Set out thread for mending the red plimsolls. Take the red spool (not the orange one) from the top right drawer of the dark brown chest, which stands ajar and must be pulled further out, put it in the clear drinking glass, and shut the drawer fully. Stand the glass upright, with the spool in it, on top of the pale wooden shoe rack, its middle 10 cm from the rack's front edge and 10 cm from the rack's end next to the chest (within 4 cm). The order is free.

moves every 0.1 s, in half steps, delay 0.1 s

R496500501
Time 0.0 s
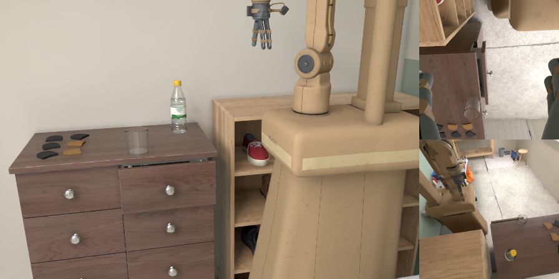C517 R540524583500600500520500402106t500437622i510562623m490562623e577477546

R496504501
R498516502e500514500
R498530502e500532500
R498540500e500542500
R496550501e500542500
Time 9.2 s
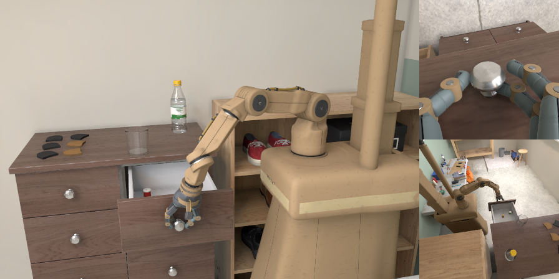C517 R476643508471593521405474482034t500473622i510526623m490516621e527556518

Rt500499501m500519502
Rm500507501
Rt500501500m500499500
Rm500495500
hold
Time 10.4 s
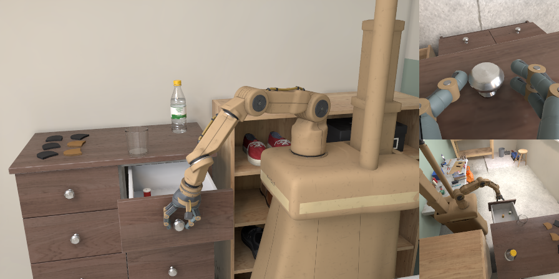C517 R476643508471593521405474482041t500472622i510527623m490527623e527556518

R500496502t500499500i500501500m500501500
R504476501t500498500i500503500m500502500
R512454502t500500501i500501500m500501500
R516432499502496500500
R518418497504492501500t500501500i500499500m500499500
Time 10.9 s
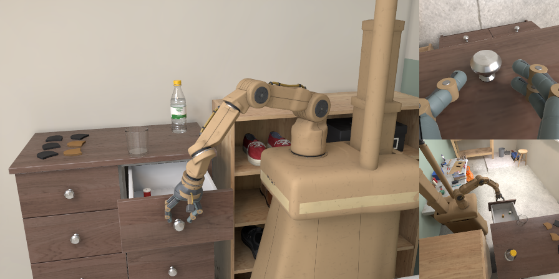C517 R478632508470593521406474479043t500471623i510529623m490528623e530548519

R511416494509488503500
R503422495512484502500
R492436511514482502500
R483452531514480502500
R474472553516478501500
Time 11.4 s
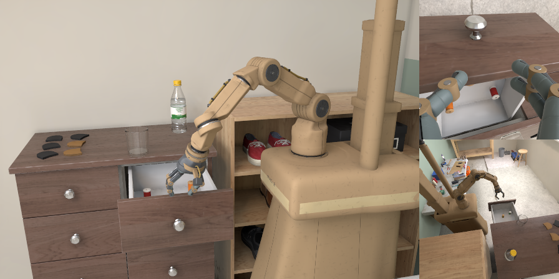C517 R477615510464590525411475463042t500472622i510528623m490528623e535536521

R468490568519478503500
R462508579519478503500
R459524587518476501500
R458534592518476501500
R460536591518476501500
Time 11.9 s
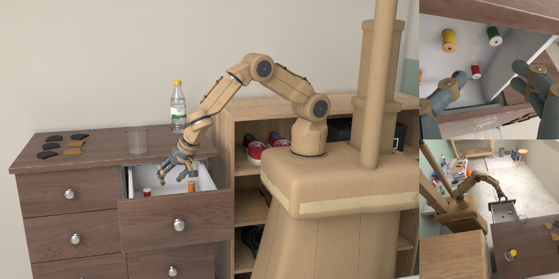C517 R466619534456584531423482439042t500472622i510528623m490528623e530536530

R462538591516476501500
R461542589516476501500
R461544587518476501500
R461546587518476501500
R465548585516476499500
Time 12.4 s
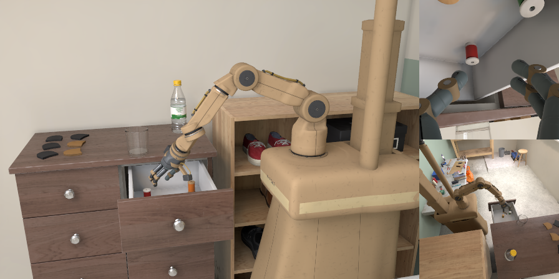C517 R456631558449579533439494421042t500472622i510528623m490528623e522546542

R468544580514478500500
R475534563512484502500
R484524541509488503500
R491512522
hold
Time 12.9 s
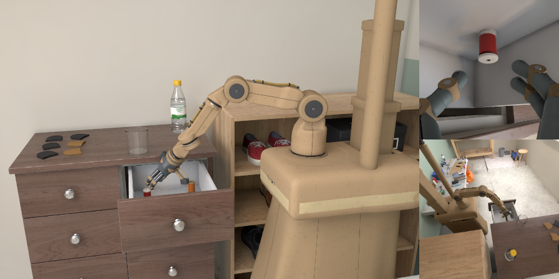C517 R452637570445577533449500414042t500472622i510528623m490528623e519554550

hold
hold
hold
R489518508
R476534514
R472540517
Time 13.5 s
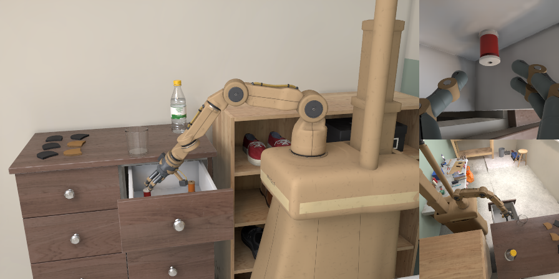C517 R449641571445577533448500414042t500472622i510528623m490528623e518560551

R472538517
R474532514
R478526514
R487516508
hold
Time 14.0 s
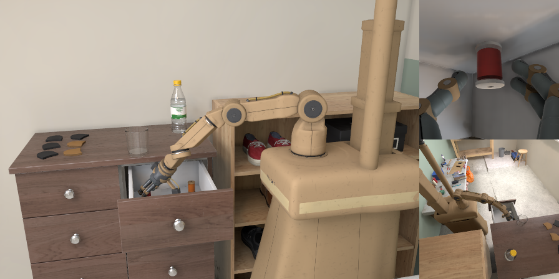C517 R444649575445577533449500414042t500472622i510528623m490528623e518574553

hold
Rt500503500i500497500m500497500
Rt500508500i500491500m500492500
Rt500512500i500488500m500488500
Rt500512500i500487500m500488500
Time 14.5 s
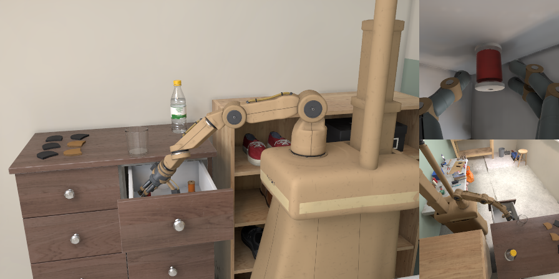C517 R444649575445577533449500414029t500478622i510521624m490521623e518574553

Rt500503499i500497499m500498499
Rt500506498i500494498m500495499
Rt500509496i500493497m500493497
Rt500508498i500494499m500493499
R500498500t500503500i500497500m500497500
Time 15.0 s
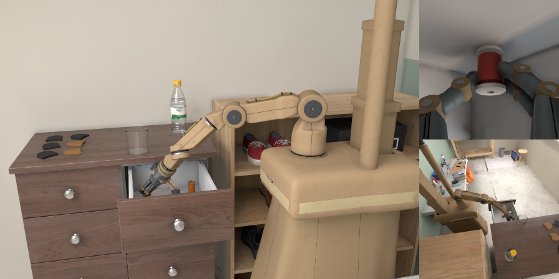C517 R444649575445577533449500414011t500487620i510513622m490513622e518574553

R508486497t500503500i500496499m500498500
R517470491t500504499m500497499
R526460486t500506498i500494498m500495498
R533456481t500507497i500493498m500494498
R532464483t500508497m500494498
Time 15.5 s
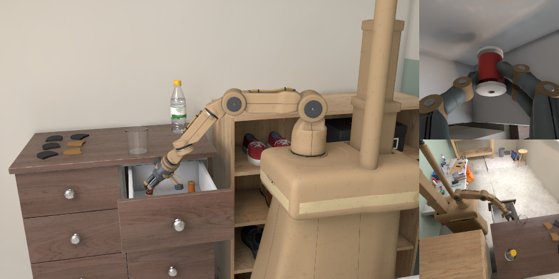C517 R449641571444576533449499414011t500487621i510513622m490513622e518560551

R524476488i500492497m500494498
R514488496t500509497
hold
Rm500494498
hold
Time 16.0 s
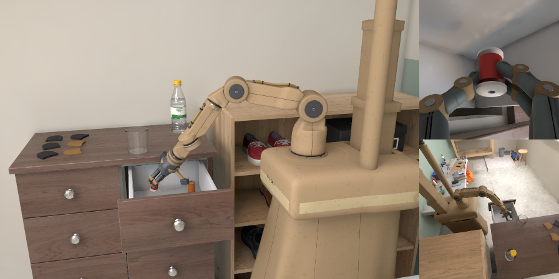C517 R452637570445577533449500414010t500488621i510512622m490513622e519554550

R498496500
R498480498502500500500
R495458497
R491434495503500504500
R491416493
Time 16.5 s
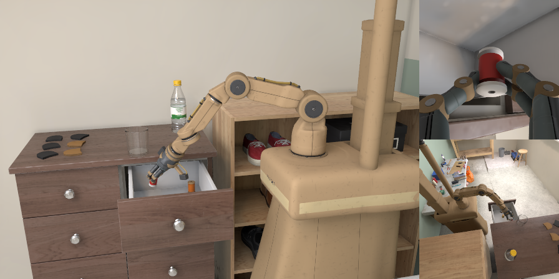C517 R451628569444576534449500414010t500488621i510512622m490513622e521548549

R491406491503502504500
R491404491505502505500
R493402493505500505500
R493402493503500506500
R493402497503500506500
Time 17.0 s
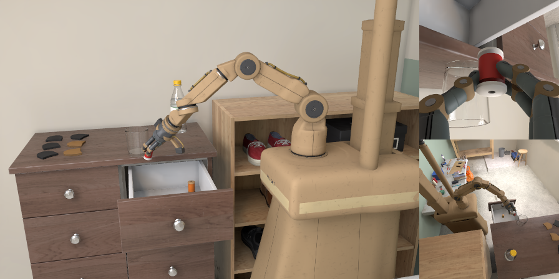C517 R449599566440571537448500415010t500488621i510512622m490513622e528534547

R492404503503500506500
R488414512
R484426525503500506500
R476442542503500506500
R471456557503500506500
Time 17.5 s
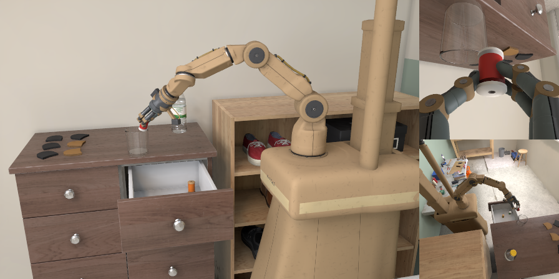C517 R444579573437568538448500414010t500488621i510512622m490513622e532529549

R464476568505500505500
R463492573505498505500
R469502560503498506500
R478506540
R489504520
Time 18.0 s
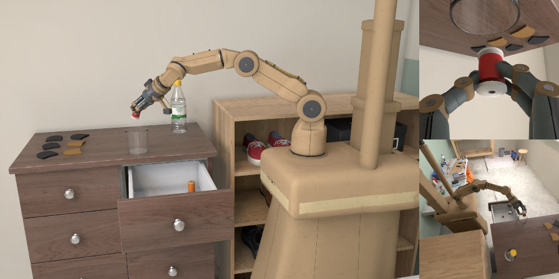C517 R437577587435565538449500414010t500488621i510512622m490513622e527537556

R495502507502500502500
hold
hold
R500522500
R500542500
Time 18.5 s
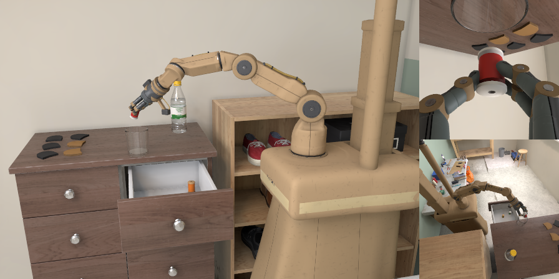C517 R437581588434564539449500414010t500488621i510512622m490513622e526538556

R500548500
R500544502
R500540502
R500536502t500506497i500493497m500496499
R500522500t500502499i500498499m500499500
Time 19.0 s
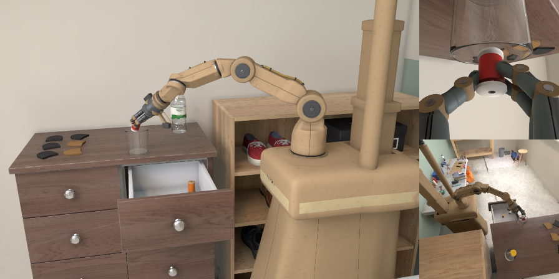C517 R437591588434564539449500414010t500488621i510512622m490513622e525541557

Rt500499500i500501500m500501500
Rt500499500i500501500m500501500
Rt500498500i500502500m500502500
Rt500498500i500502500m500502500
Rt500493500i500506500m500506500
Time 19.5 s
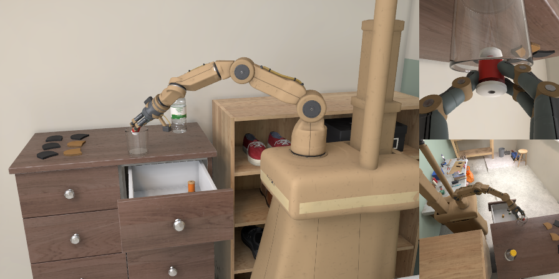C517 R437592587434564539449500414015t500485621i510515622m490515622e525541557

Rt500492500i500507500m500507500
Rt500493501
Ri500504501
Rm500502501
hold
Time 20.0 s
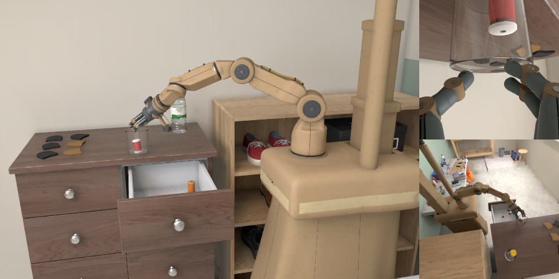C517 R437592587434564539449500414030t500478622i510522623m490522623e525541557

hold
hold
R506478497
R511458492500502500500t500503500i500497500m500497500
R517458481498508498500t500502499i500498499m500498499
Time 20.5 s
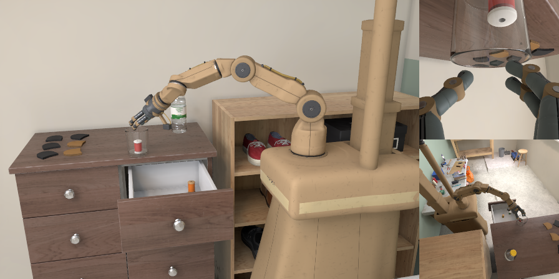C517 R438587587434564539449500414030t500478622i510522623m490522623e526538556

R523470468495516497500t500506499i500495499m500495499
R533488442493522495500t500503500i500496500m500496500
R544504422491526491500t500503500i500497500m500497500
R551520415490526489500t500500501
R553534413493526491500t500502500i500498500m500498500
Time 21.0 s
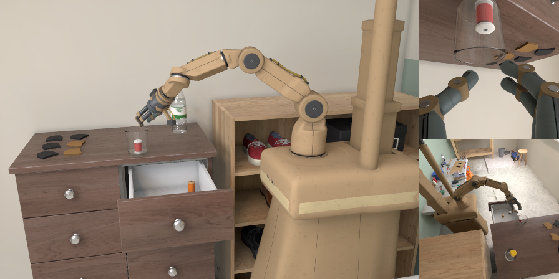C517 R450586568448571548431498428021t500482622i510517623m490517623e530532546

R555540414493526491500t500506498i500495499m500495499
R556542418493524491500t500500501i500499500m500499500
R558544420493524493500t500498500i500501500m500501500
R560544420493524493500t500497501
R560544420493522493500
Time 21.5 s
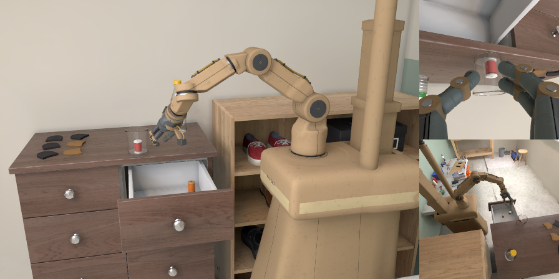C517 R464596547462576553418499443019t500483622i510516623m490516623e532532533

R563546421493522493500
R563546423493522495500
R563544425493522495500
R565546425493522495500
R565546427493522495500
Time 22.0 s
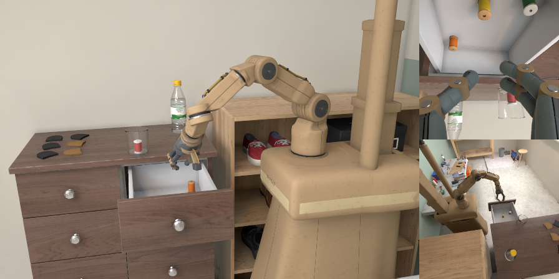C517 R481608526476579556408500461020t500482622i510517623m490517623e534538521

R564546429493524497500
R561550436493524497500
R547554452493520497500
R530556469493516497500
R514564486
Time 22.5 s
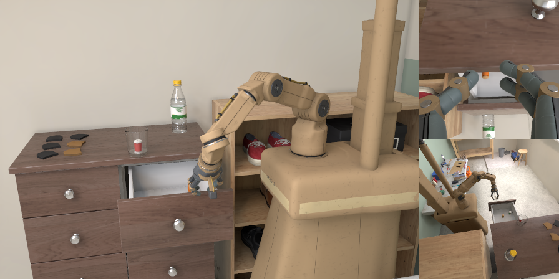C517 R495621511488582556402500480020t500482622i510517623m490517623e536548511

R502566502
R497548517
R493526532
R492510540498500500500
R491502548
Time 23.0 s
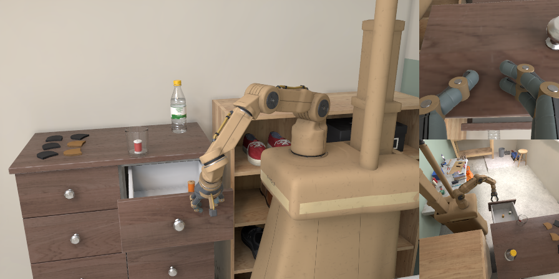C517 R495632516489583555402500480020t500482622i510517623m490517622e533552512

R487502569m500500501
R483502584m500500502
R481502596502502500500
R482502602
R482502604m500502502
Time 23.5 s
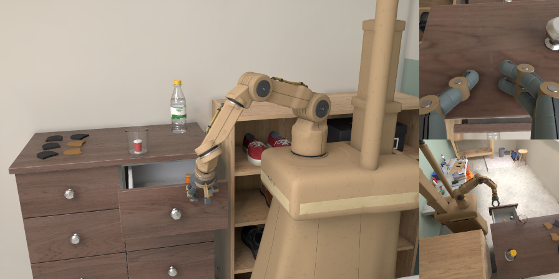C517 R490632538489583555402500480019t500482622i510517623m490516622e528546522

R480502604502500500500m500502502
R480502606504500501500
R480502606
R480500604
R480500602502502500500m500503502
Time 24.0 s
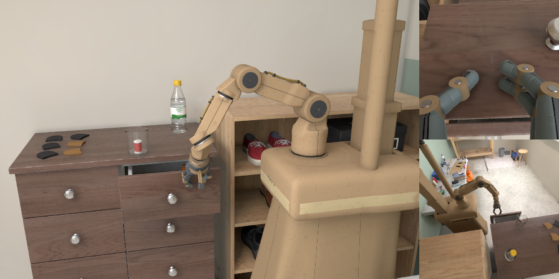C517 R486632562488582556402500480019t500482622i510517623m490516623e524543537

R481502596
R483502588504502499500
R488502567
R491502548
R492500538
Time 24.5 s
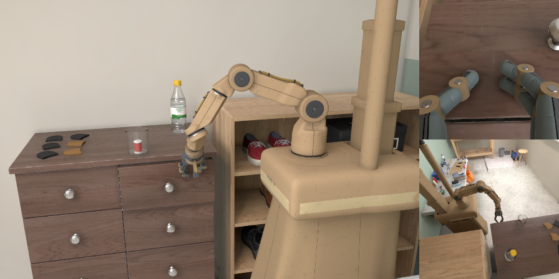C517 R482632581489581557402500480020t500482622i510517623m490517624e522545548

R493500533m500502501
R493500533
R493500532
R495502521
R497500519
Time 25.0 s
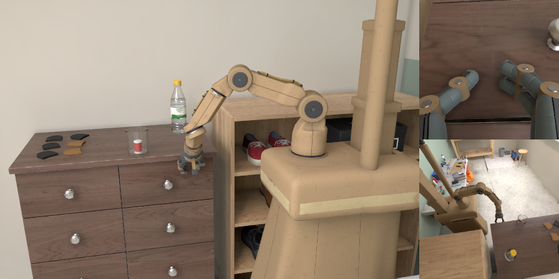C517 R481633585489581557402501480019t500482622i510517623m490516623e522546552

R499500518500502502500m500503501
hold
hold
R501490494t500497500i500503500m500507502
R504478471502502502500t500491500i500509500m500513502
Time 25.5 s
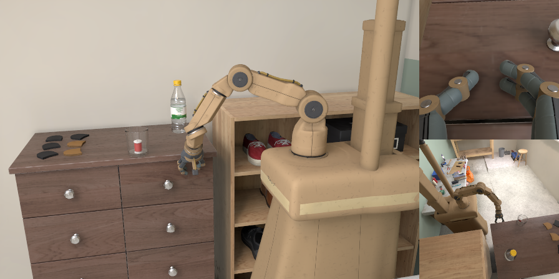C517 R481631584488581557402500480023t500481622i510518623m490520624e522545551

R501468455504496501500t500486500i500514500m500517500
R492458451509488503500t500483500i500518500m500516499
R474442462511478504500t500481500i500519500m500516499
R456426479513470508500t500481500i500519500m500516499
R444418493514468510500t500481500i500519500m500517500
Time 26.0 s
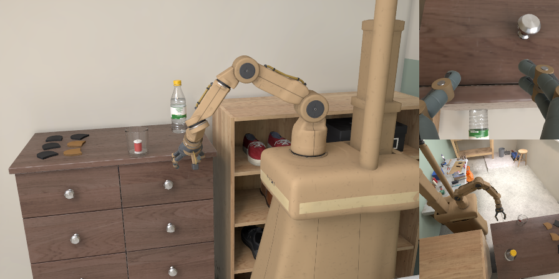C517 R476618575476576561406498465067t500459623i510540623m490541623e527537544

R439414501514468512500t500485500i500515500m500514500
R438410506516468514500
R436412508516468514500
R433418513518468513500t500499500
R430426519518468513500
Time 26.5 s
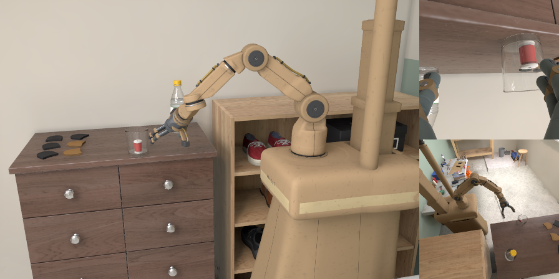C517 R459594576450563559422496438096t500444623i510555623m490555624e532530545

R425446528518470511500
R425466536518472509500
R437486534513478508500
R453498526509484507500
R476502514
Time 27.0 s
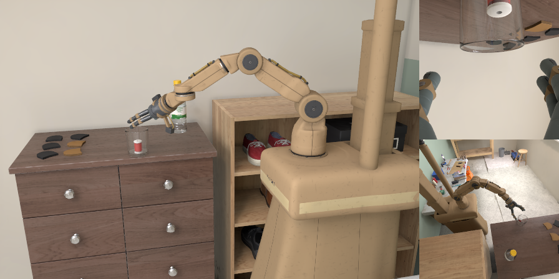C517 R441586583433551554437500422096t500444623i510555623m490555624e528535550

R491502506502496502500
hold
hold
R495522505
R487542510
